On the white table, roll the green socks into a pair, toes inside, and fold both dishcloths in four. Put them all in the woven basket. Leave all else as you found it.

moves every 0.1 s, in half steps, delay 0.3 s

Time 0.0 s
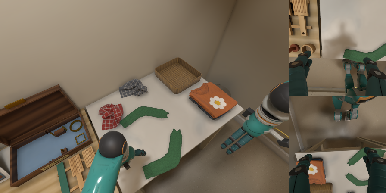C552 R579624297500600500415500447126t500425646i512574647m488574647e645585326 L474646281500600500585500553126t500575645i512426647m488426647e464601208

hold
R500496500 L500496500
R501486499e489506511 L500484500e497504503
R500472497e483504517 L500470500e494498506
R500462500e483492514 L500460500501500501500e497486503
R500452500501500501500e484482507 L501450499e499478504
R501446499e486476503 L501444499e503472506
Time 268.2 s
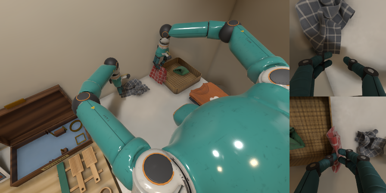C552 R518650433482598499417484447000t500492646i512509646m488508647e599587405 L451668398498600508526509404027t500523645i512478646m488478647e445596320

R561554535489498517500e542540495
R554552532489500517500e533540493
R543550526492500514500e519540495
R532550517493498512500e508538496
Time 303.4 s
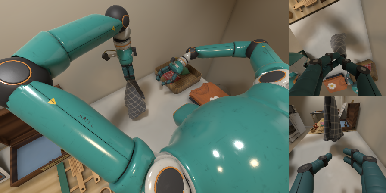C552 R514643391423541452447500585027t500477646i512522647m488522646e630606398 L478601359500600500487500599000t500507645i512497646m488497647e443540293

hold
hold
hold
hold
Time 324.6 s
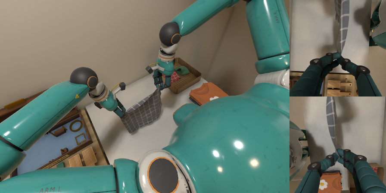C552 R511615355488599493447500585000t500494646i512504647m488505648e584535385 L467620327522596514553500415000t500507645i512499646m488497647e425560250

R499504504 L498504503
R491522518 L489522514
R480542535e480520510 L478542528
R472548549 L468546544
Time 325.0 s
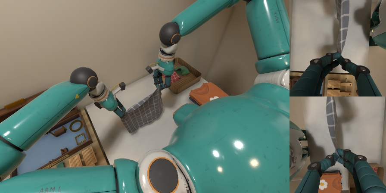C552 R511615355488599493447500585000t500494646i512504647m488505648e584536385 L467620327522596514553500415000t500507645i512499646m488497647e425560250

R466544557 L464542553
R462538564 L462536559
R461534569 L459534562e496512553
R460536570 L456534562
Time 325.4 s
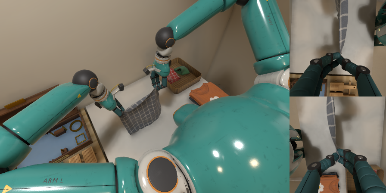C552 R506623363488599492447500585000t500494646i512504647m488505648e579542388 L463628334523596514553500415000t500507645i512499646m488497647e423564258

R460542570500500503500 L456538562
R463550567499500504500 L459546559
R465552564499500504500e475548513 L460550558500500503500
R466556560499500504500e473550509 L462554554
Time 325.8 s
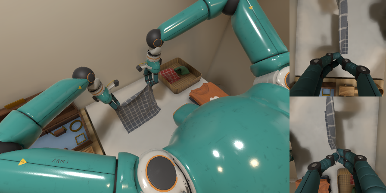C552 R497631377488599492447501585000t500494646i512504647m488505648e573552391 L454636348523596514553499415000t500507645i512499646m488497647e423568270

R467560558499500504500e473556509 L463558550
R471560556499500504500 L465558548503498500500
R475564551499500504500 L467562545
R476556547 L471554541e511532541
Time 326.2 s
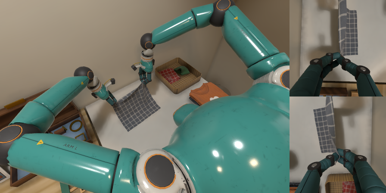C552 R489642390485598490447501585000t500494646i512504647m488505648e567563394 L446647360523596513553499415000t500507645i512499646m488497647e423575281

R479548540500500503500 L476546534e512526537
R490530525 L484528518502500501500
L492512504
hold
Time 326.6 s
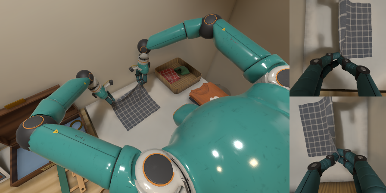C552 R483654400483598489447500585000t500494646i512504647m488505648e562575394 L440659370524596514553500415000t500507645i512498646m488497647e425583291

hold
hold
R521510486498496503500 L513500477499494502500
R540516465498492506500 L531498453498490503500
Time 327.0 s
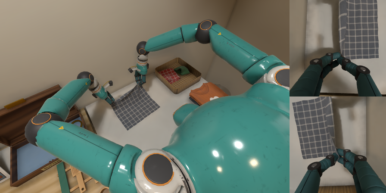C552 R482656402483598489447500585000t500494646i512504647m488505648e561577394 L439661372524596515553500415000t500507645i512498646m488497647e425584291

R551520454501492506500e546476519 L541500441495490503500
R549524447505492507500 L547506440492492504500t500491496
R543532445513496503500 L545518439486496505500
R540536445519498502500 L546526442482500504500e502490501
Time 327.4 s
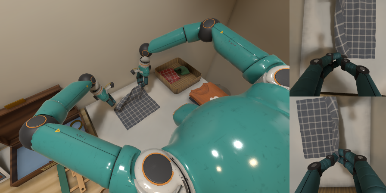C552 R487659397480597488444499583000t500494646i512504647m488505648e568574397 L443661365521597515557500418000t500504643i512499646m488500646e423581285

R538538446521500506500 L546530442479502504500t500495498i500503498m500503497
R538538448517500511500 L543532445479502504500m500502497
R534534453511500509500e481480485 L537534453485500506500
R528530461505500504500e485496490 L530536462493502509500t500494498i500505498m500504498
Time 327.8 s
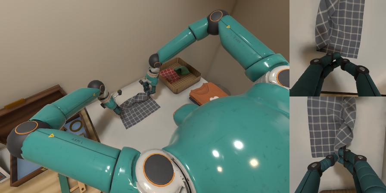C552 R497666385478597498442488580000t500494646i512504646m488505648e569566395 L453666352518598505559493419000t500504644i512499646m488500646e423579283

R519524472502500501500e491508498 L520534475500502513500t500500501i500501500m500501500
R513520480e496512502 L510534487506500515500t500502500i500499500m500499500
R509516489e498512503 L503530500509500512500t500503501
R504510495e499508502 L499522504508500509500t500502500
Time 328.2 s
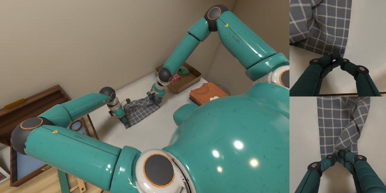C552 R503674375473596505442479579000t500494646i512504646m488505648e566564393 L460673342511599496558490419000t500503644i512498646m488498646e424580286

L498514503t500501500
L499504502502500501500
R500500500
L500500500
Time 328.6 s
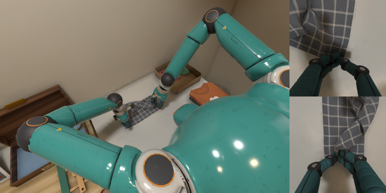C552 R505677373473596505442479579000t500494646i512504646m488505648e565566394 L461679342503600501559499419000t500505644i512497646m488497646e424582287

hold
R501500498t500507495i500497498m500494496 L501500498502500501500t500506501i500495501m500495501
R502500497t500492498i500510499m500508498 L504500495t500514502i500487501m500486501
R504498495t500482499i500519500m500518499 L505500494503500502500t500519502i500483501m500483501
R504498495t500480500i500520500m500520499 L505500494i500484500m500484500
